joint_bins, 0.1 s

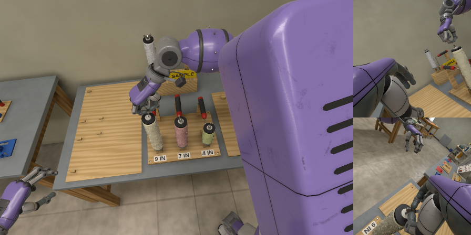R joints 122 34 -89 88 109 -61 -21, 540 -26 346, 0 -1 -100, 31 95 -1, 2, tips 18 33 107, 18 57 108, 6 44 63, -10 42 56. L joints 54 55 -5 78 115 -71 -53, 550 335 313, 27 -53 -81, -58 58 -57, 51, tips 15 -14 124, 24 -80 125, 6 -79 125, -10 -40 66. Torso joints 447. Base. Camera 182 115 861, 44 -32 -84, -66 -75 -6

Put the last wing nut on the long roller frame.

128 126 128 126 128 127 127 0 128 128 128 128 128 128 128 128 128 128 128 128 128 128 128 127 128 128 128 135 128 128 128 128 128 128 128 128 128 128 128 128 128 128 128 128
